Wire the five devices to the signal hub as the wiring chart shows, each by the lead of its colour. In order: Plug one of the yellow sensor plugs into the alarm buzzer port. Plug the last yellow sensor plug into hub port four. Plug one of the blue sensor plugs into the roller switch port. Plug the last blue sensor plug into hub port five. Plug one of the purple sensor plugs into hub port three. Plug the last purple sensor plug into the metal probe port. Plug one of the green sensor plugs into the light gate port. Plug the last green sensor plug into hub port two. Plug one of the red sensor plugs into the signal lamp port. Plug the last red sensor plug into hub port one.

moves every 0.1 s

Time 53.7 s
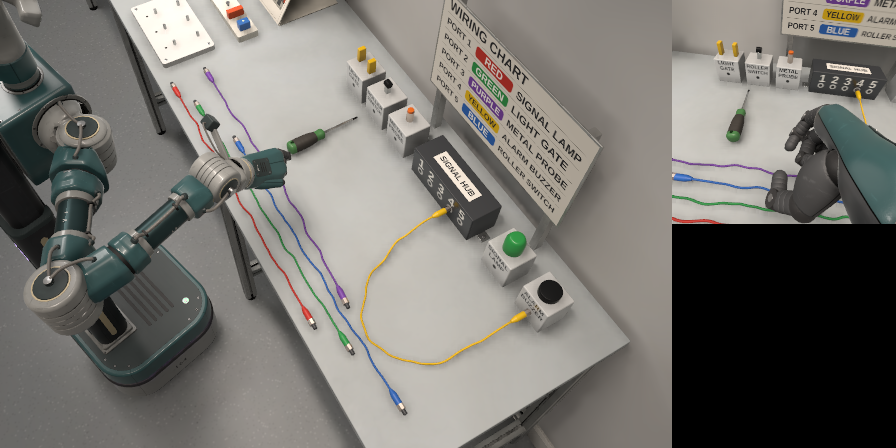C559 R464779457485585550595498531013t518527607i517567608m506543574r490540566l479539559e391743365

B498522500
B497539499
B497551499
B496559499
B496561499
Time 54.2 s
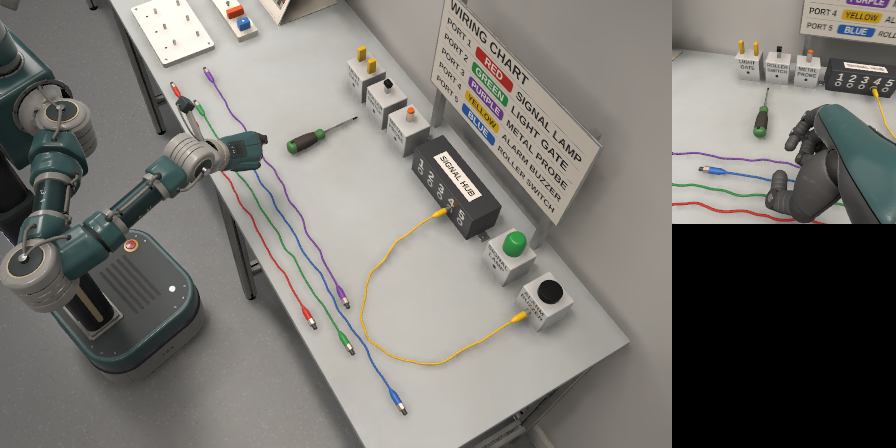C559 R451778467485585550595498531013t518527607i517567608m506543574r490540566l479539559e376743377

B496558499
B496549499
B497536500
B498520500
hold
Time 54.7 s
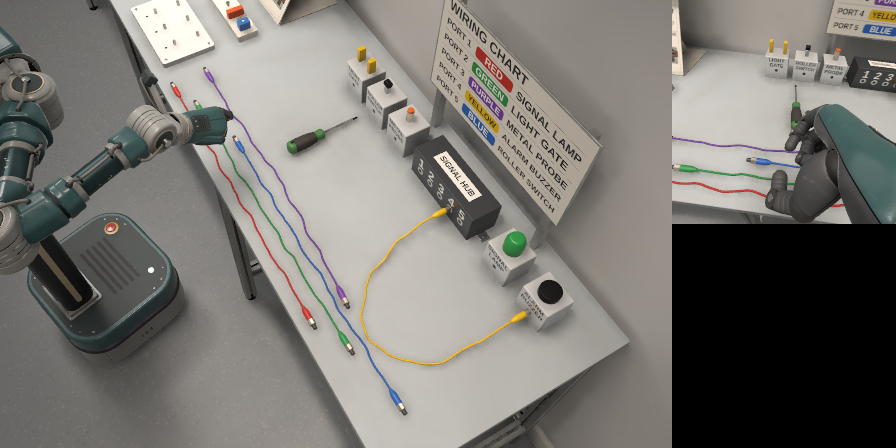C559 R432778484485585550595498531013t518527607i517567608m506543574r490540566l479539559e358744392

hold
hold
hold
hold
hold
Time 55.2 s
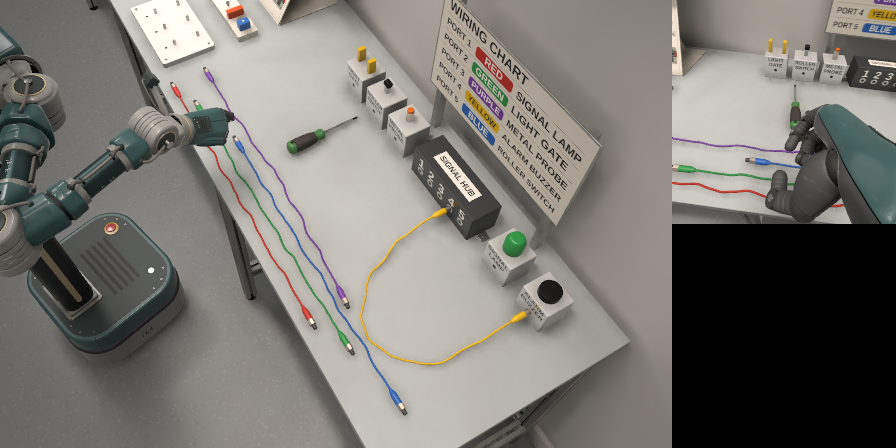C559 R432779483485585550595498531013t518527607i517567608m506543574r490540566l479539559e359743392

hold
hold
R505508504
R511518507
R519530510
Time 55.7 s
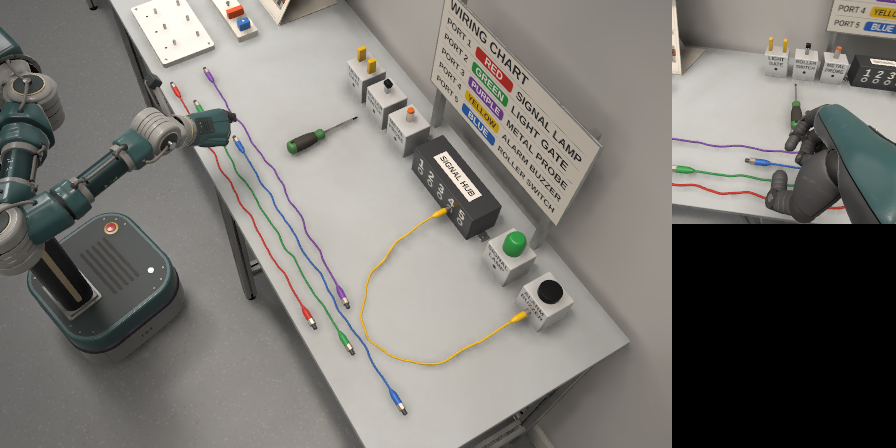C559 R433780484485585550595498531013t518527607i517567608m506543574r490540566l479539559e361743392

R524537512
R525539513
R523537512
R518529510499501499500
R512520507
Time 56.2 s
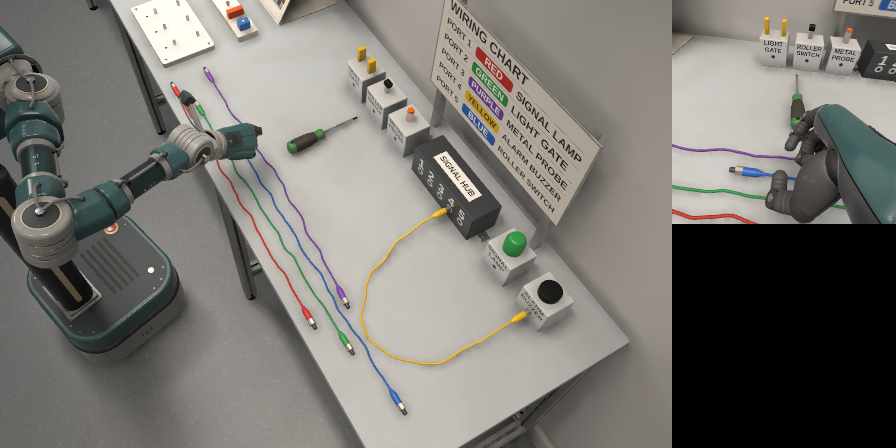C559 R446800490485585550595499531013t518527607i517567608m506543574r490540566l479539559e377743396

R506509504
hold
hold
hold
hold
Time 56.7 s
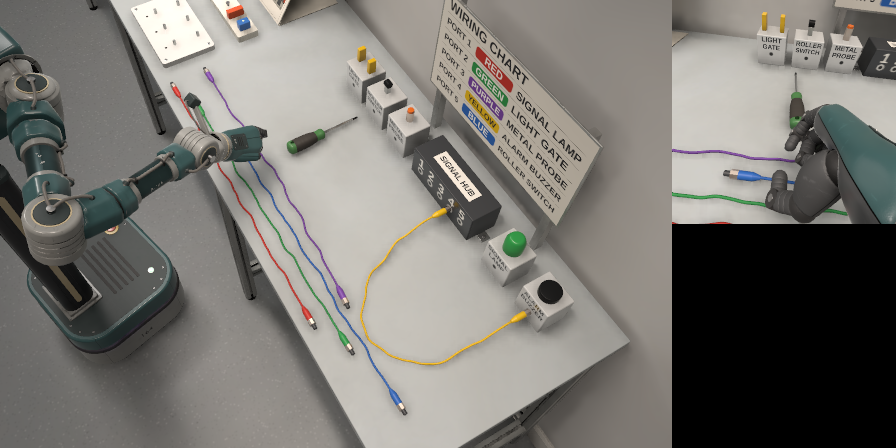C559 R448802491486585550595498531013t518527607i517567608m506543574r490540566l479539559e380743397

R497507506500497500500e505506501
R495515512500494500500
R493524519500491500500
R491530523500490500500
R490532524500489500500
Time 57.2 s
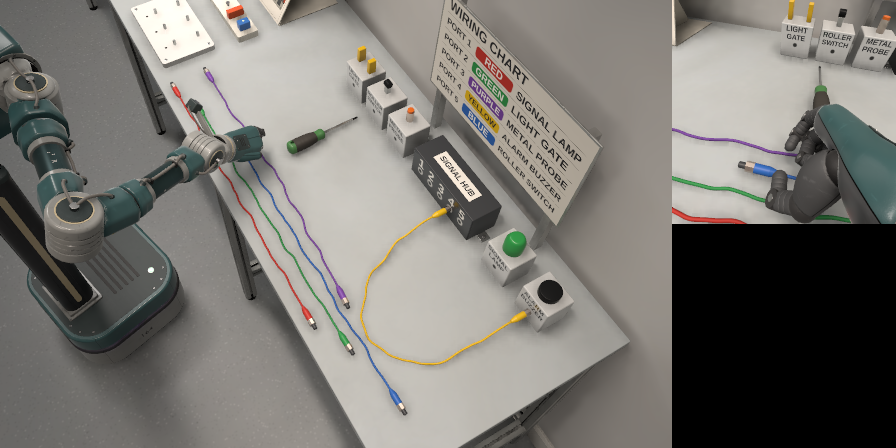C559 R445812498479585548590498543013t518527607i517567608m506543574r490540566l479539559e387746400

R491531521500490500500
R494526513
R497520506
R498515501
R498511500
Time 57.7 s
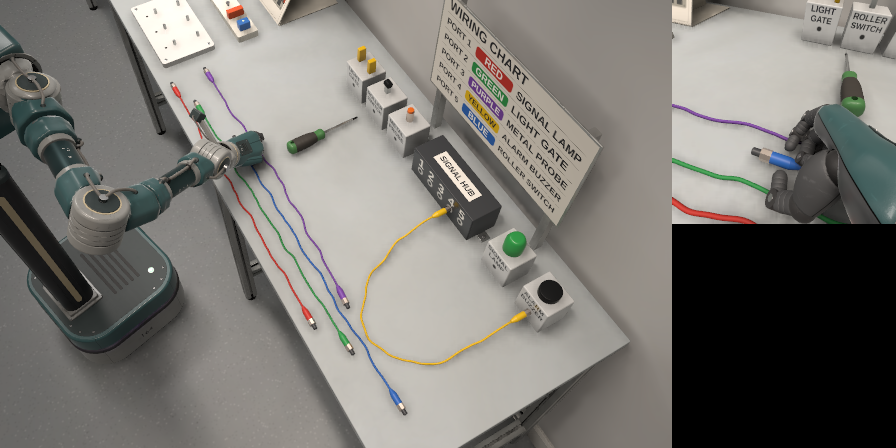C559 R444823503476585547587498549013t518527607i517567607m506543574r490540566l479539559e395748404

R498507500
R498506500499500500500t499500500
hold
Rt498499500
hold
Rt499505501i500496501
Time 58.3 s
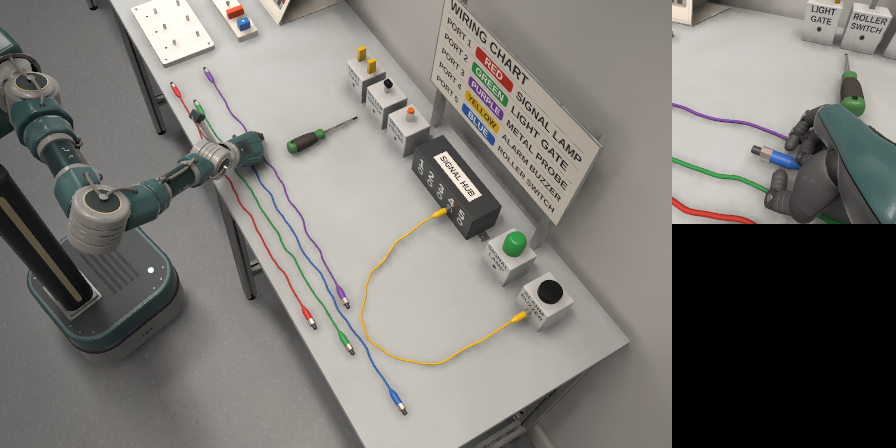C559 R444824502476585546587497549013t518527606i518567607m506543574r490540566l479539559e396748405

Rt499504501
Ri500496501
Rt499503500i501495500
Ri500495500
R498505501i500495500
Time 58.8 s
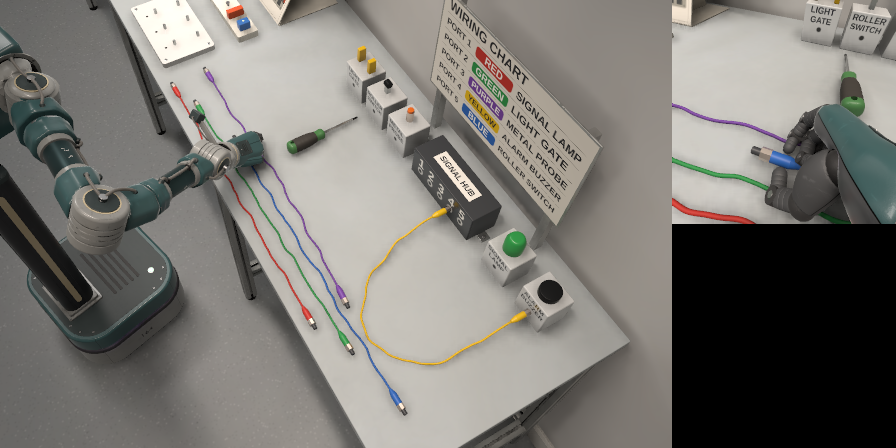C559 R444823502477585547587497549008t519530606i518563608m506543574r490540566l479539559e396748405

R498504501t498503500i500495500
Rt498503500i500495500
R497503500t499504500
R497502500i501495500
R497502500497500499500t499500500i500499500
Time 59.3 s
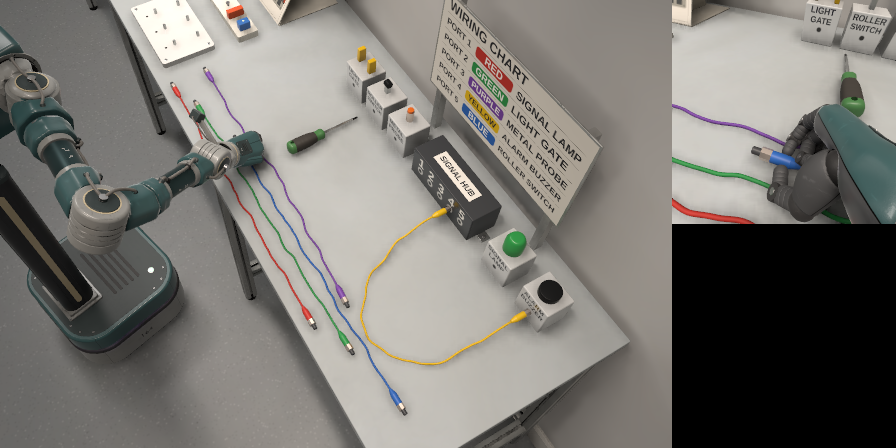C559 R444823503477585546587497549003t519533607i518559608m506543574r490540566l479539559e395748405

R497502500493500497500t499506497i501493497m500500499r500500498l500501499
R497502501491500496500t500513493i502487492m500500497r500500497l501501498
R498502500491500496500t501517491i503483490l501501497
R499501500494500497500m500500497r500500497
Rm500500497r500500497l500500498
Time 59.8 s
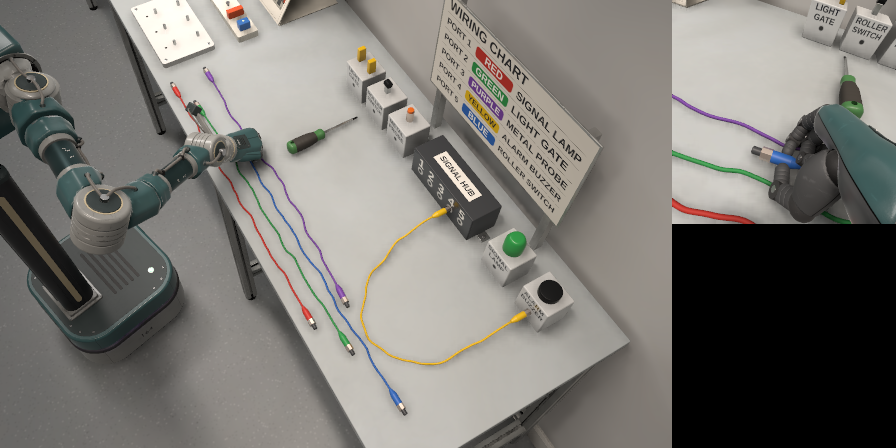C559 R444824502482591536587498549001t518535606i519557607m506543571r490540563l479540556e396748405

Rm500500497l500500498
R498502500499500500500m500500497r500500497l500500498
Rt501516491m500500497l500501498
hold
R498500501m500500497r500501497l500501498
